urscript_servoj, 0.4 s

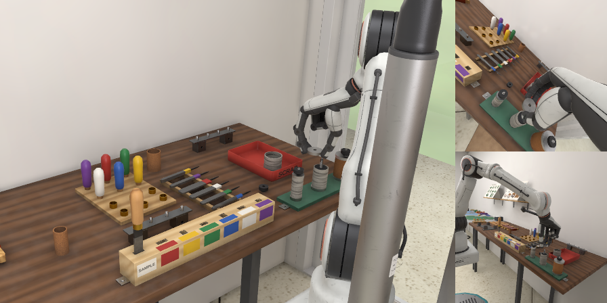R joints 58 18 97 25 70 -113, 482 -397 937, 4 1 -100, 97 24 4, 34, tips 21 37 176, 33 92 178, 9 93 178, -14 59 82, -31 59 74. Torso joints 419. Base. Camera -352 689 1512, 68 -62 -40, -66 -75 4
servoj([1.0052, 0.3206, 1.6919, 0.4395, 1.2184, -1.9653])
rq_move(192)
set_thumb([0.021, 0.037, 0.176])
set_index([0.033, 0.092, 0.178])
set_middle([0.009, 0.093, 0.178])
set_ring([-0.014, 0.059, 0.082])
set_little([-0.031, 0.059, 0.074])
set_torso([0.419])
set_base([0.000, 0.000, 0.0000])

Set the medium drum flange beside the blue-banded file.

servoj([0.8386, 0.2724, 1.7767, 0.5098, 1.0606, -1.8186])
rq_move(220)
set_thumb([0.022, 0.051, 0.173])
set_index([0.032, 0.085, 0.176])
set_middle([0.009, 0.085, 0.175])
set_ring([-0.015, 0.061, 0.079])
set_little([-0.030, 0.059, 0.073])
set_base([0.000, 0.000, 0.0002])
